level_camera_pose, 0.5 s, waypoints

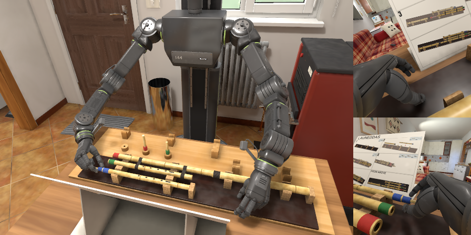R -291 574 537, 60 65 -47, -25 -41 -88, 11, tips 13 23 104, 13 56 105, 5 37 63, -9 34 55, -18 33 50. L 158 595 399, -39 92 0, 27 12 95, 51, tips 13 -7 105, 20 -71 105, 5 -71 105, -8 -34 55, -18 -33 50. Base. Camera 632, -3 57 82, 100 4 0
R427644384560565453475459412011t500500500i500500500m500500500r500500500l500500500 L539649350461592500527512595051t500500500i500500500m500500500r500500500l500500500 B500500500

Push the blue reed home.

R428644384560564453475459412005t500504500i500496500m500499500r500500499 L539651350461592499527513595052t495501500m500501500
